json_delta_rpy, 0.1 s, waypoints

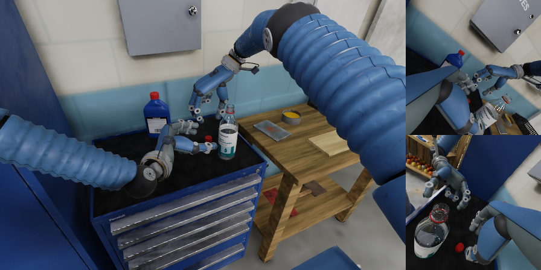R 828 -380 1097, 1 0 -100, 17 99 0, 55, tips 26 34 198, 41 115 200, 11 114 200, -18 65 106. L 677 -277 1112, 17 -94 -30, -99 -17 0, 104, tips 26 -10 198, 42 -139 200, 11 -140 200, -18 -64 106. Camera 105 -39 1562, 75 -32 -58, -39 -92 0

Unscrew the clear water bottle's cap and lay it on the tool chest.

{"right": {"position": {"x": 0.0, "y": 0.4, "z": 68.8}, "rotation": {"roll": 0.0, "pitch": 0.5, "yaw": 0.1}, "grip": 0.35, "thumb": {"thumb_x": 0.1, "thumb_y": 0.1, "thumb_z": 0.0}, "index": {"index_x": 0.4, "index_y": 1.1, "index_z": 0.0}, "middle": {"middle_x": 0.0, "middle_y": -0.7, "middle_z": 0.1}, "ring": {"ring_x": 0.0, "ring_y": 0.1, "ring_z": 0.4}}, "left": {"position": {"x": 0.6, "y": -0.1, "z": -0.6}, "rotation": {"roll": 0.0, "pitch": -0.1, "yaw": 0.2}, "thumb": {"thumb_x": 0.1, "thumb_y": -0.1, "thumb_z": 0.0}, "index": {"index_x": -0.1, "index_y": 0.0, "index_z": -0.1}, "middle": {"middle_x": -0.1, "middle_y": 0.1, "middle_z": -0.5}, "ring": {"ring_x": 0.0, "ring_y": -0.3, "ring_z": -0.5}}}
